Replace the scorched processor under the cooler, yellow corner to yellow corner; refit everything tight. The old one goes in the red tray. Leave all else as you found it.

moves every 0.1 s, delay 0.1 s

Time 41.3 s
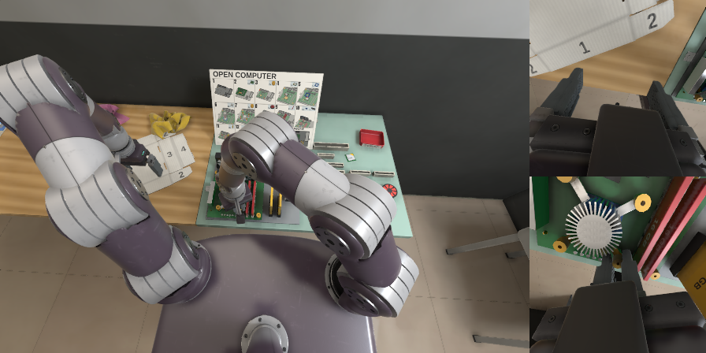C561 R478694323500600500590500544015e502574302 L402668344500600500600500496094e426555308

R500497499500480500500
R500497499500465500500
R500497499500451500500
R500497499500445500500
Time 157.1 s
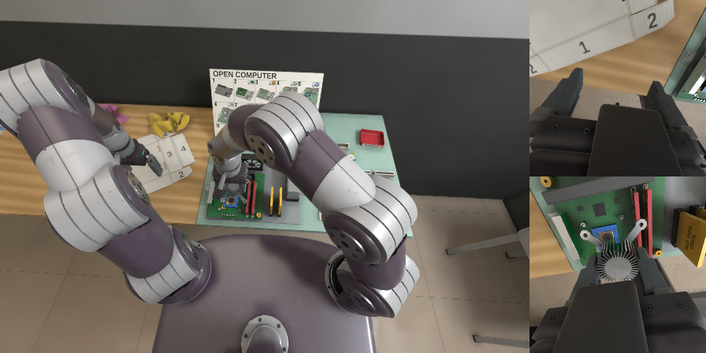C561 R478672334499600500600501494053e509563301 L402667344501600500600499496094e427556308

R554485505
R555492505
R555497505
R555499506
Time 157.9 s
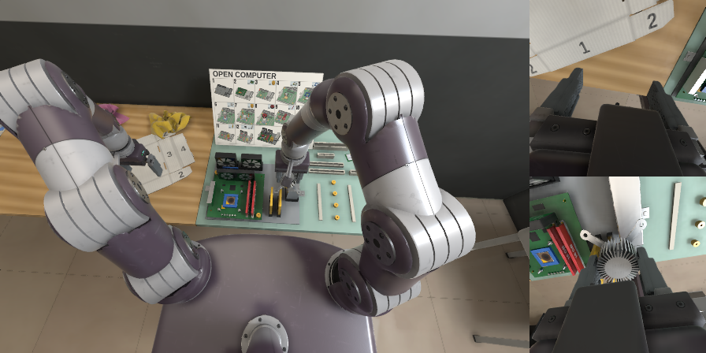C561 R523667340499600500600501494053e535552303 L402667344501600500600500496094e426556307

R555505506
R555508506
R555510505
R554512505500500500500
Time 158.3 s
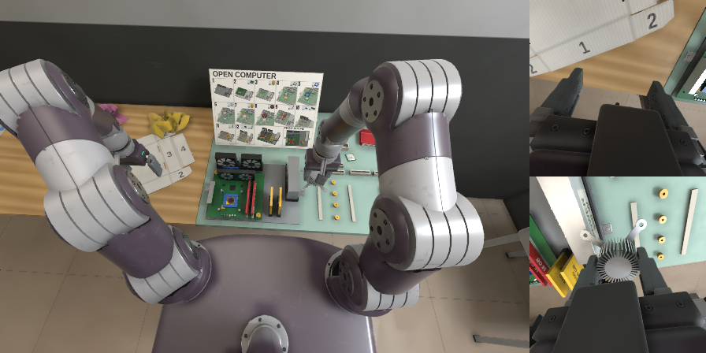C561 R549671343499600500600501494053e550554307 L402667344500600500600500496094e426556307

R554512506
R554512506
R554511505
R554511505
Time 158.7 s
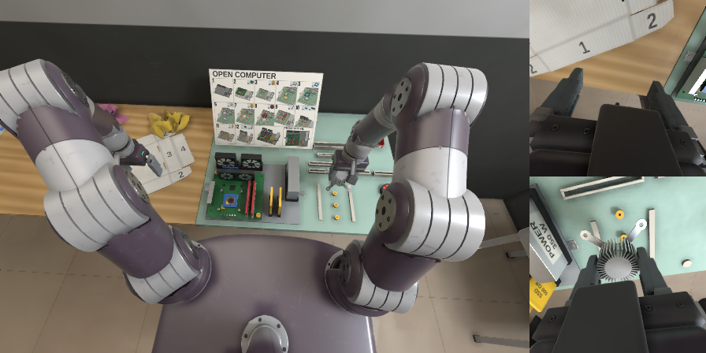C561 R569676345499600500600501494053e560557310 L401667344500600500600500496094e426556307

R554512506
R554513506
R551516505
R537526504
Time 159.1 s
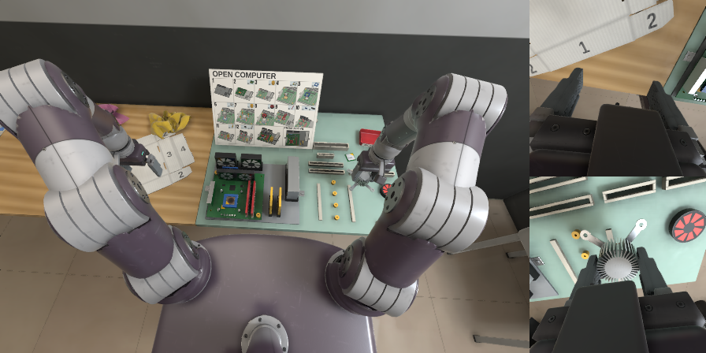C561 R594682348499600500600501494053e577567314 L401667344500600500600500496094e426556307

R521536502
R508533500
R502524499
R500516499
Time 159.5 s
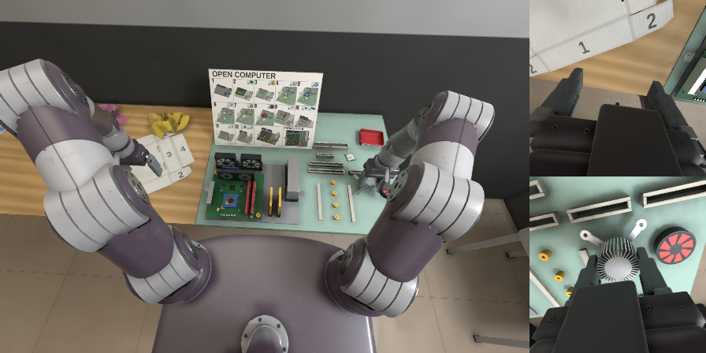C561 R599694349499600500600501494053e582576317 L401667344500600500600500496094e426556307

R500511499
R500505499
hold
hold
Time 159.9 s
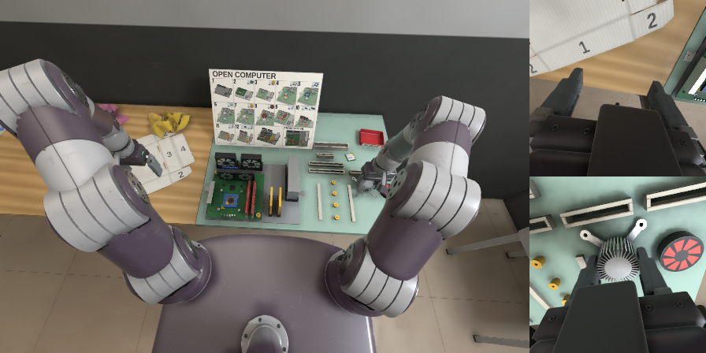C561 R599698349500600500600500494053e583580319 L402667344500600500600500496094e426556307

R500502499500500500517
hold
R500501499
hold
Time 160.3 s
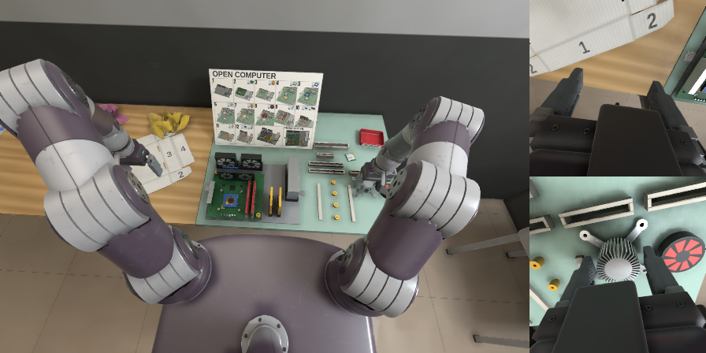C561 R599699349500600500600500494070e583581319 L401667344500600500600500496094e426556307

R500496499
R500486499
R498473499
R489465497
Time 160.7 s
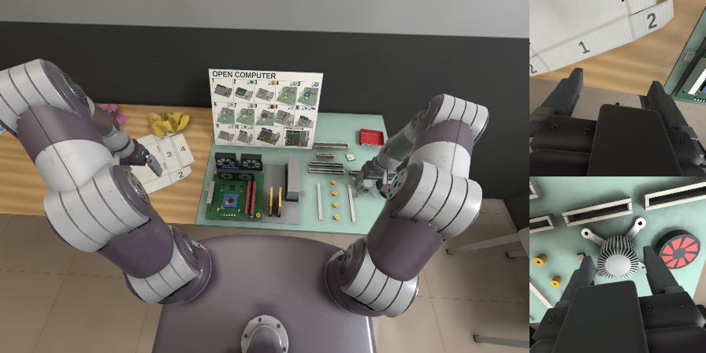C561 R599693349500600500600500494070e581576317 L401667344500600500600500496094e426556307

R476463496
R461472494
R450483493
R445489492
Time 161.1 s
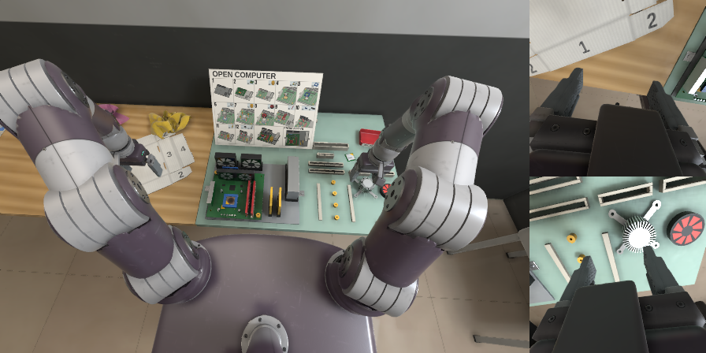C561 R587682348501600500600499494070e574566314 L401667344500600500600500496094e426556307

R445490492
R445491491
R445491491
R444490492
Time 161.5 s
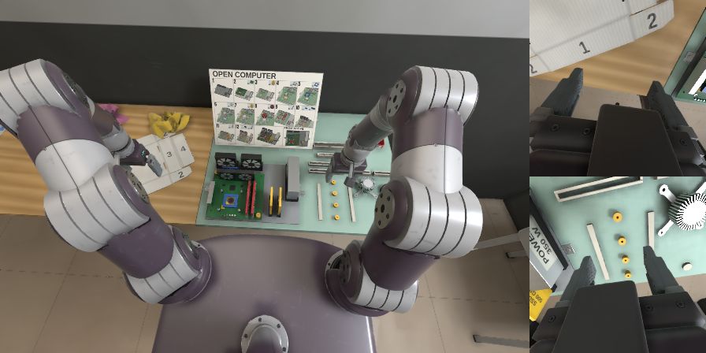C561 R560677344501600500600499494070e556559311 L402667344500600500600500496094e426556307

R444490492500500501496
R444491492
R445491492
R445493492
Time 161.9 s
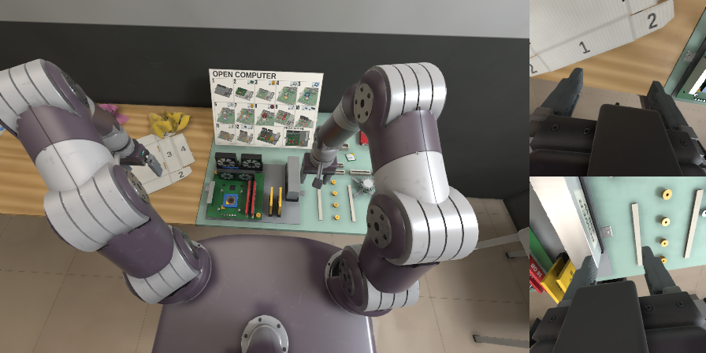C561 R537673341501600500600499494066e542555308 L402667344500600500600500496094e426556307

R444496492
R443498492
R444499492
R444500492
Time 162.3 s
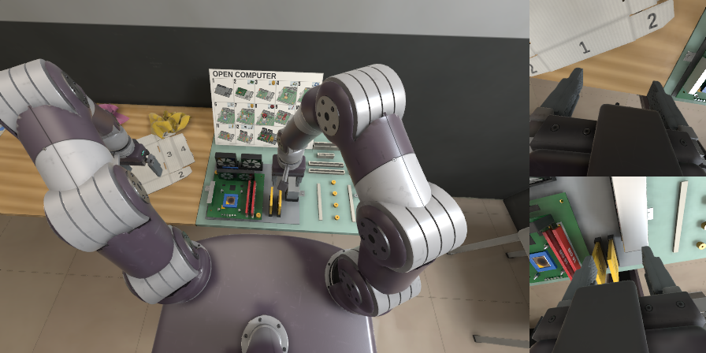C561 R516672339501600500600499494066e532555305 L402667344500600500600500496094e426556307

R444500492
R444504492
R445508493
R446514493
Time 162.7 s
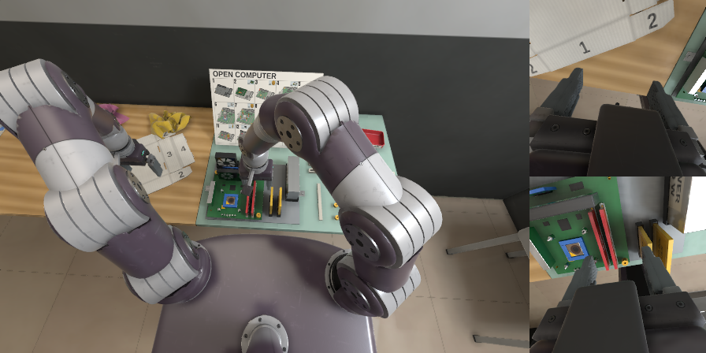C561 R489674335501600500600499494066e515561303 L402667344500600500600500496094e427556307

R448520493
R457528493
R468533495
R483531497
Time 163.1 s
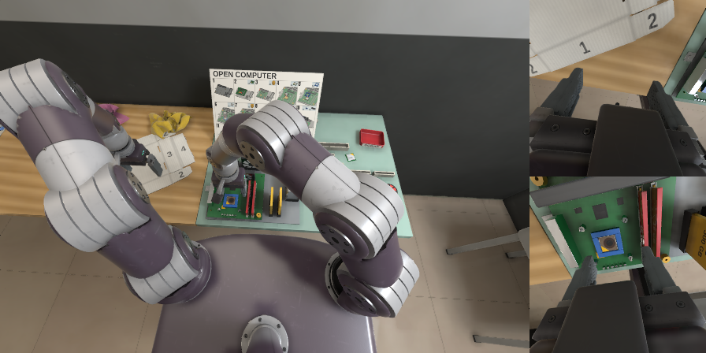C561 R471685333501600500600499494066e503573304 L402667344500600500600500496094e427556307

R495524498
R500513498
hold
R501500499
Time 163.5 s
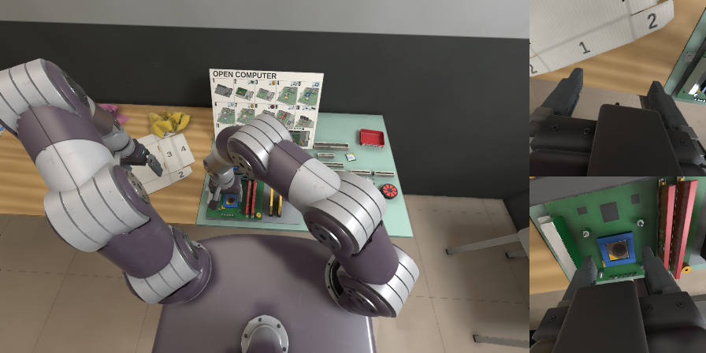C561 R469692332500600500600500494066e500578305 L402667344500600500600500496094e427556307

hold
R501500500
R501506500
R501512499
R501514499
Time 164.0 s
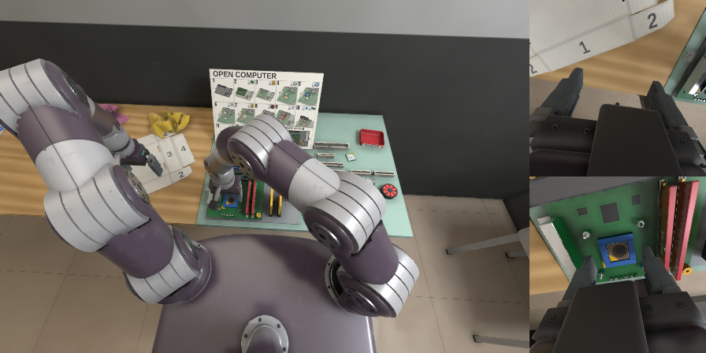C561 R469693333500600500600500494066e500579305 L402667344500600500600500496094e427556307

R500511499
R501509499
R501508499
hold
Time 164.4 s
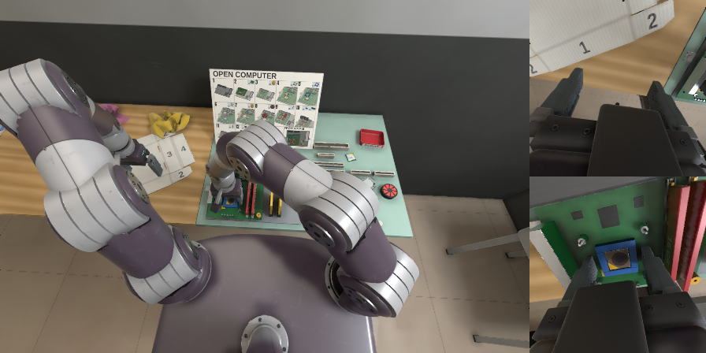C561 R469699333500600500600500494066e499584307 L402667344500600500600500496094e427556307

hold
R501502499500500500460
R501502499500500500460
R501502499500500500460
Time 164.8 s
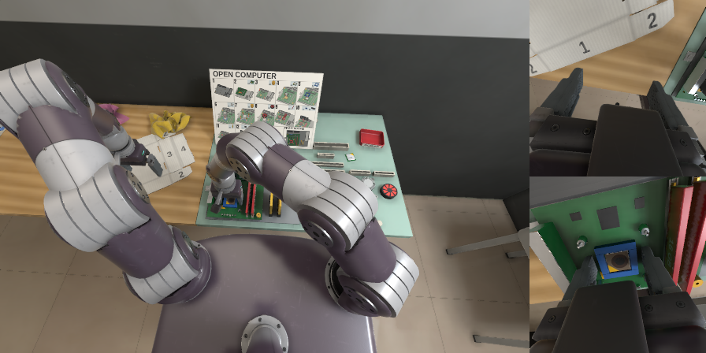C561 R469699333499600500600501494051e499584307 L402667344500600500600500496094e427556308

R501502499500500500490
R501502499500500500490
R501502499500500500490
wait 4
R501489499
R502474499
R505459499
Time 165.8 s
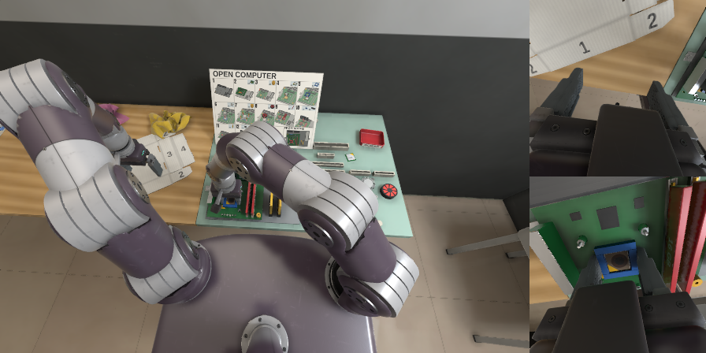C561 R469698333499600500600501494051e499583306 L402667344500600500600500496094e427556308

R511453498
R527459497
R542469497
R551477497
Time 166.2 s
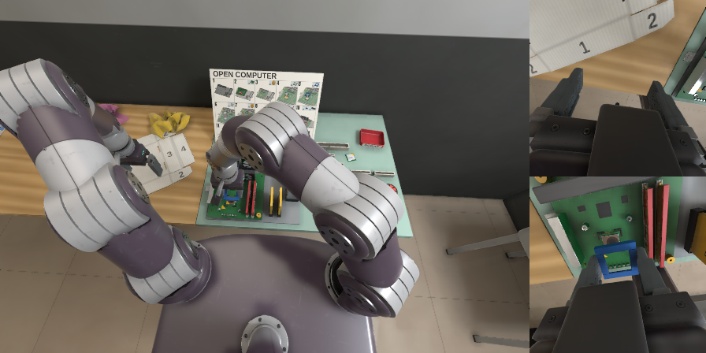C561 R475681333499600501600501494051e506568303 L402667344501600500600499496094e427556308

R554482497
R556488496
R557494496
R557498496
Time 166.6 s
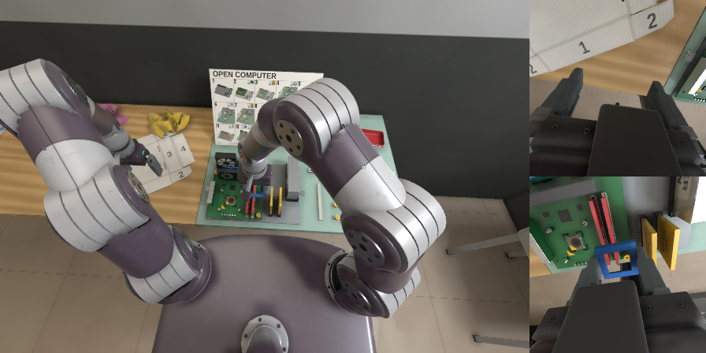C561 R499673332499600501600501494051e523556301 L402667344501600500600499496094e426556307

R556499497
R557500496
R557501496
R557503496
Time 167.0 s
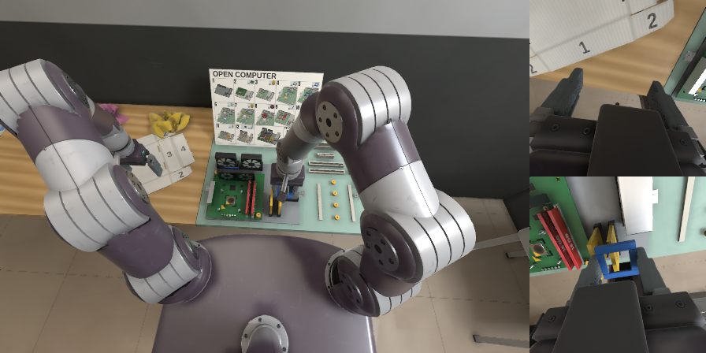C561 R520673331499600500600501494051e533553302 L402667344501600500600499496094e426556307

R556506497
R556508496
R556509496
R556509496
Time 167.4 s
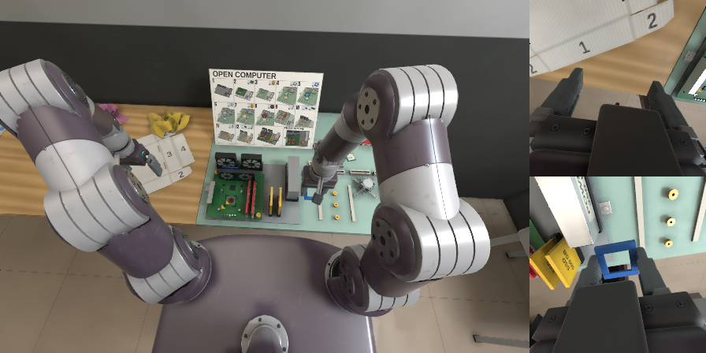C561 R543675330499600500600501494051e547553304 L402667344501600500600499496094e426556308

R556509496
R557509497
R556509497500500499500
R556509497
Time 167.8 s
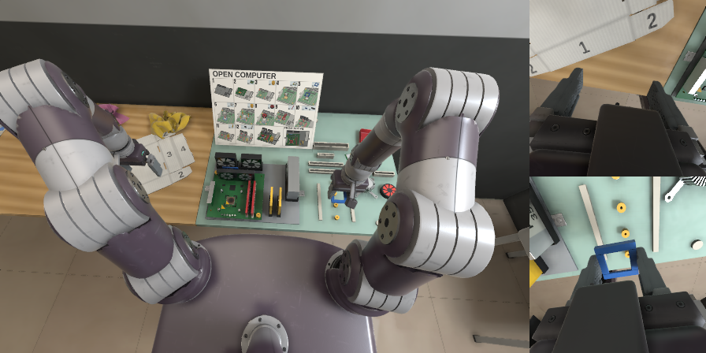C561 R567679330499600501600501494051e562556306 L402667344500600500600500496094e426556307

R556510497
R554513497
R549518497
R532530498
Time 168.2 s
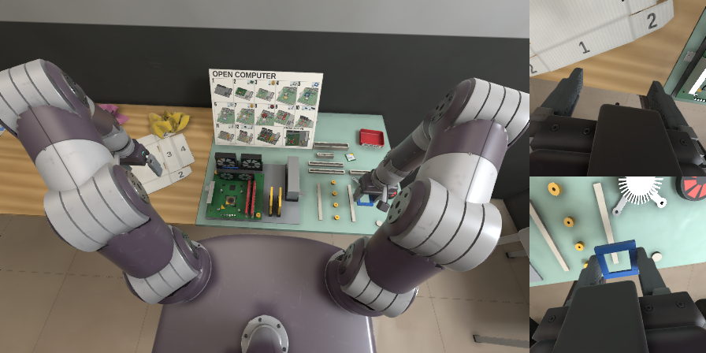C561 R592685329499600500600501494051e581564306 L401667344500600500600500496094e426556307

R514541498
R504537499
R500526499
R499517499
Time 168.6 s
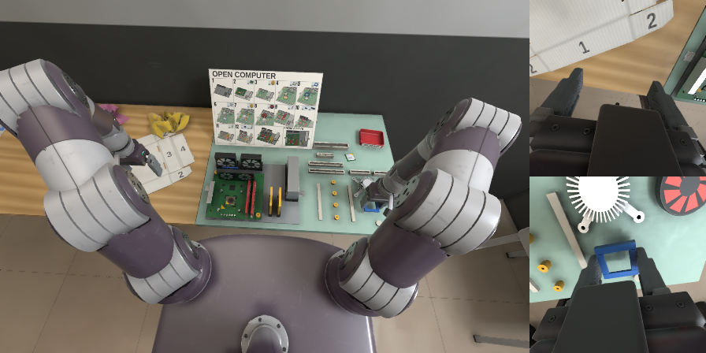C561 R598700329500600500600500494051e586577311 L401667344500600500600500496094e426556307

R499511498
R500506499
hold
hold
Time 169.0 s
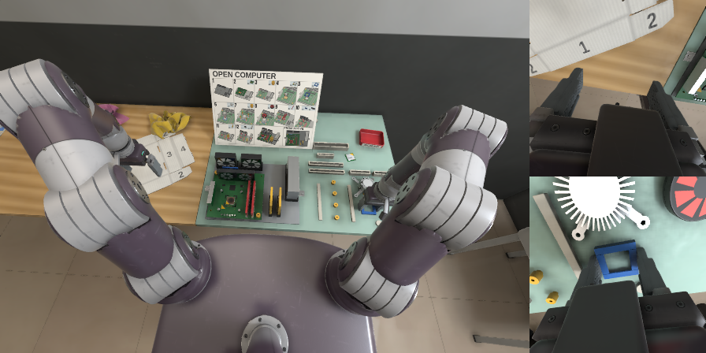C561 R599704329500600500600500494051e587579312 L402667344500600500600500496094e426556308

hold
R500502499500500501515
hold
hold
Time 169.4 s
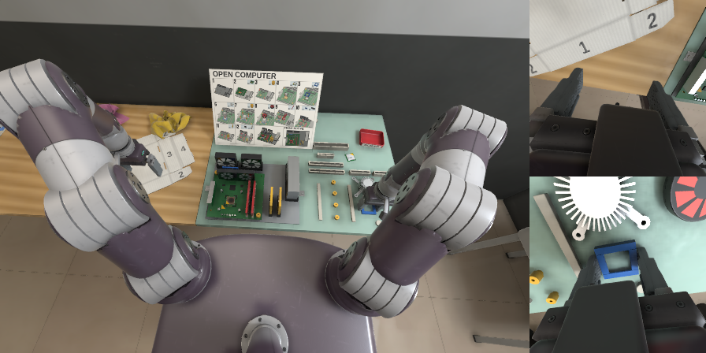C561 R598703329500600500600500494066e587579312 L402667344500600500600500496094e426556308

R502502499
R502495499
R502483499
R500468499
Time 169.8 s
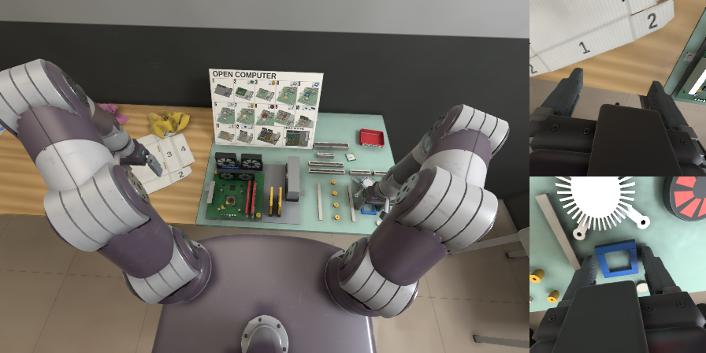C561 R598702329500600500600500494066e587579312 L401667344500600500600500496094e426556307

R497456499
R486456499
R468468500
R455480501
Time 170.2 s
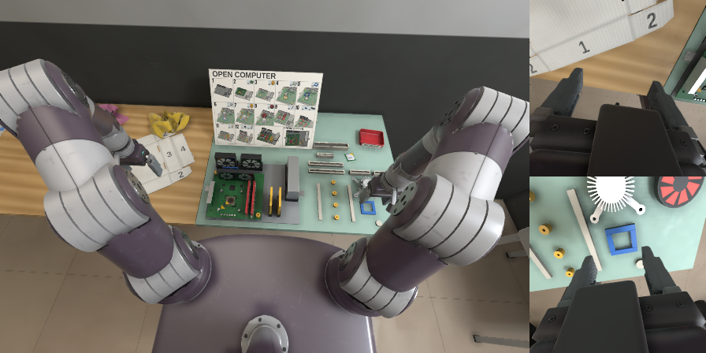C561 R594685329500600501600500494066e582565307 L401667344500600500600500496094e426556308

R449487501
R447489500
R446490500
R447490500
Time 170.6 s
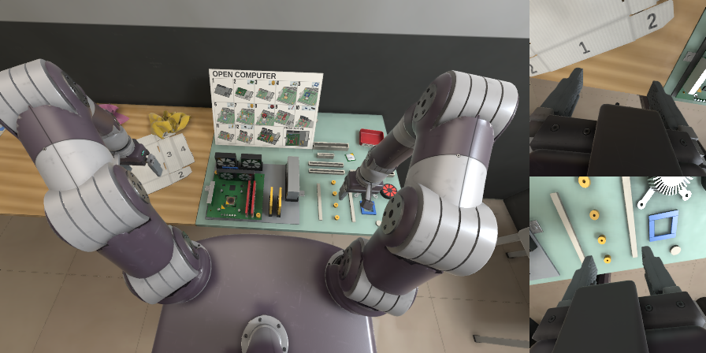C561 R573680329500600500600500494066e567558306 L402667344500600500600500496094e426556307

R447490501e464493494 Le500499500
R447490501500500501468
R447490501
R446491501
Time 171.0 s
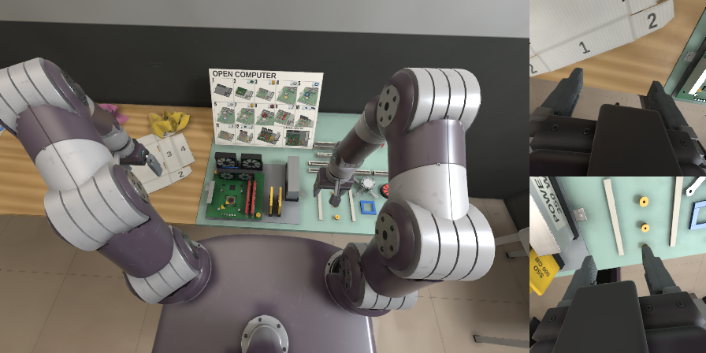C561 R550675330501600501600499494051e552554304 L402667344500600500600500496094e426556308

R446492501500500501500
R446494501
R446496501
R446498501
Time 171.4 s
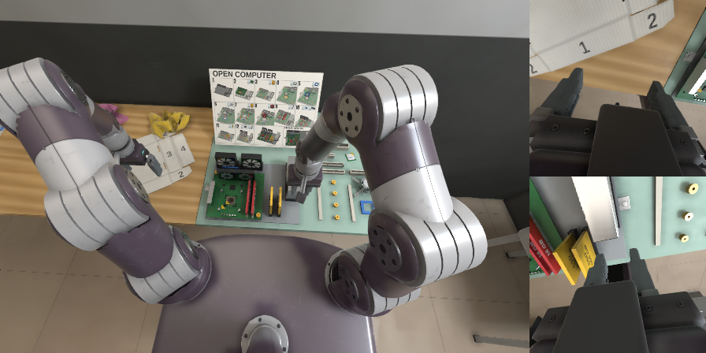C561 R527672331501600501600499494034e538552302 L402667344500600500600500496094e426556308

R446499501
R446499501
R446500501
R446502501
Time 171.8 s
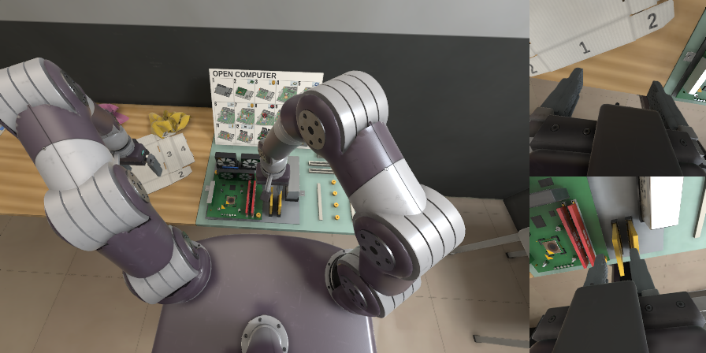C561 R504672332501600500600499494034e525555301 L402667344500600500600500496094e426556308

R447507501
R448512501
R449517501
R456524501
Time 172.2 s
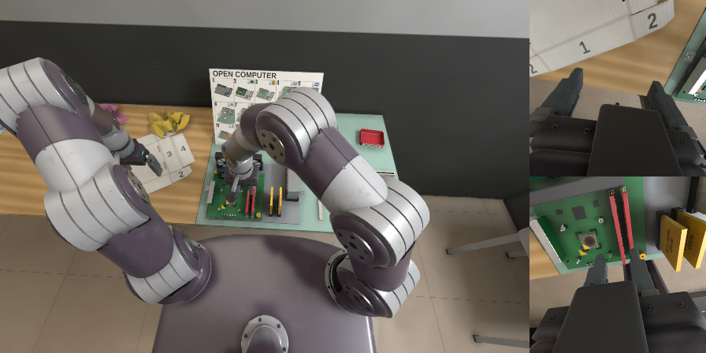C561 R482676332500600500600500494034e512562302 L402667344500600500600500496094e427556308

R467532500
R480533499
R492526499
R499516499
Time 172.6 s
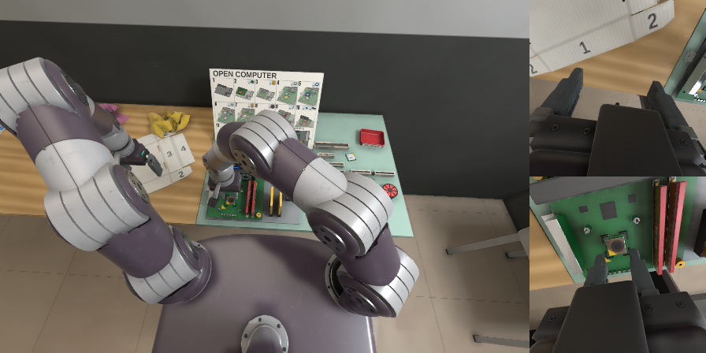C561 R470689333500600500600500494034e502575304 L402667344500600500600500496094e427555307

R501507499
hold
hold
hold
R501507499
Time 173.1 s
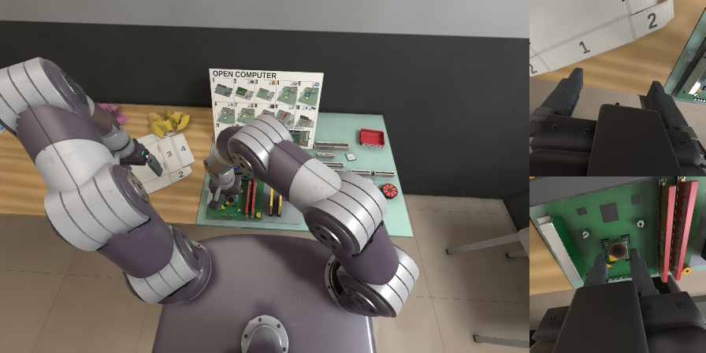C561 R469692333499600500600501494034e501578305 L402667344500600500600500496094e427555308

R501515499500501500500
R501516500
R501512499
R501506499
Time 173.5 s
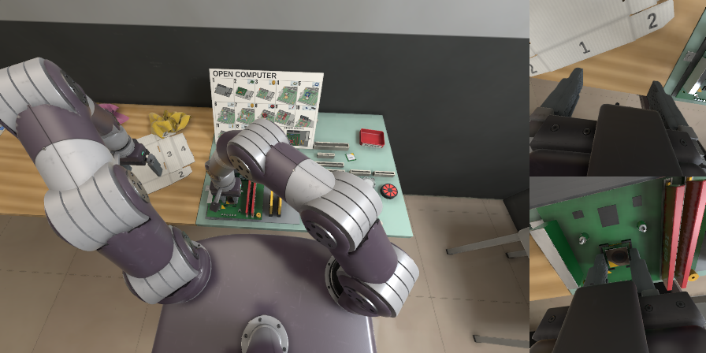C561 R469697333500600500600500493034e499582306 L402667344500600500600500496094e427555307

hold
R501502499500500500466
hold
hold
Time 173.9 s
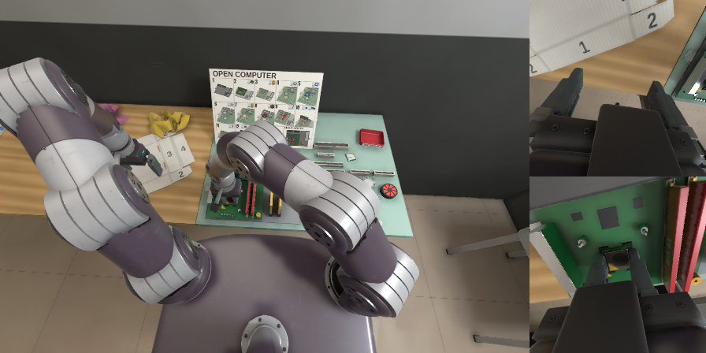C561 R469698333500600500600501493030e499583307 L402667344500600500600500496094e426556308

hold
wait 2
R501489499
R502475499
R504461500
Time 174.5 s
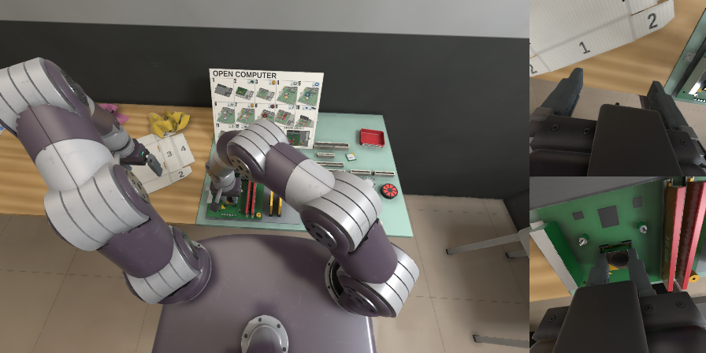C561 R469695333499600500600501493030e500582306 L402667344500600500600500496094e427556307

R511455501
R526461506
R540472512
R548479515500499499500
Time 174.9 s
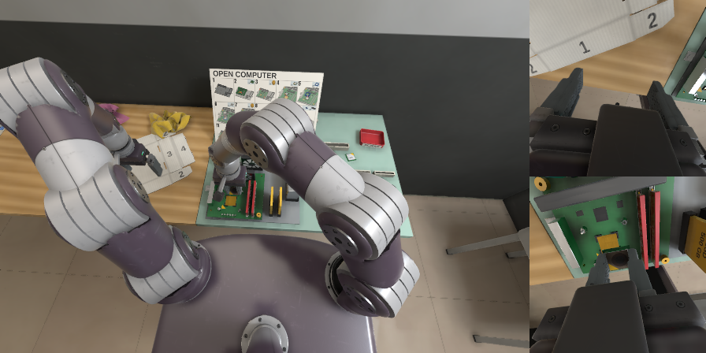C561 R479677336499600500600501493030e510566304 L402667344501600500600499496094e427555308

R550483515
R551487515
R552490515
R553495515
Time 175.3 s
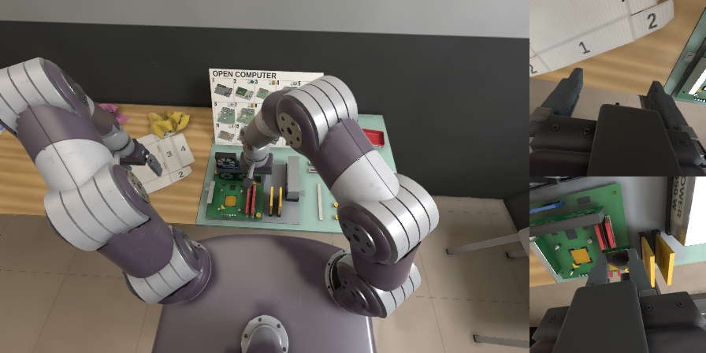C561 R497672342499600500600501494030e519560306 L402667344500600500600500496094e426555307

R553499516500499499500
R553502516
R553505516
R553507516
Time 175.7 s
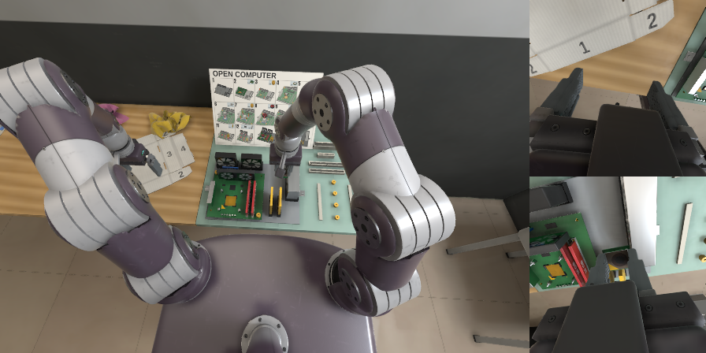C561 R519672349499600500600501495030e532558310 L402667344500600500600500496094e426556307

R552508516500499499500
R552508516
R552509516
R552509516
